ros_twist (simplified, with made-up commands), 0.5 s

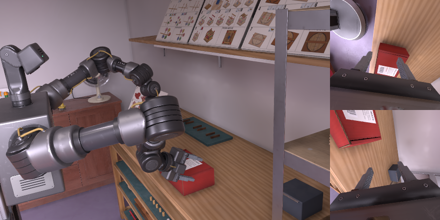R 589 -187 155, 86 13 -50, 49 4 87, 70. L 569 159 185, 1 -16 -99, 100 9 0, 70. Base. Camera 163 -1125 720, 32 90 -30, 93 -36 -9

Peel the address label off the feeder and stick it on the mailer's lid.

finished: true
